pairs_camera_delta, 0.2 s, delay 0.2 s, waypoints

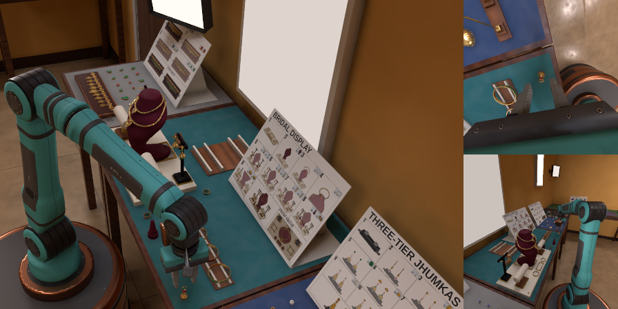R -122 323 1300, -6 79 61, -92 19 -34, 36. Camera 1125, 6 -80 -60

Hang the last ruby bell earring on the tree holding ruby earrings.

position x=+0 y=+3 z=+0 rotation rx=-0.3 ry=-0.6 rz=-0.4
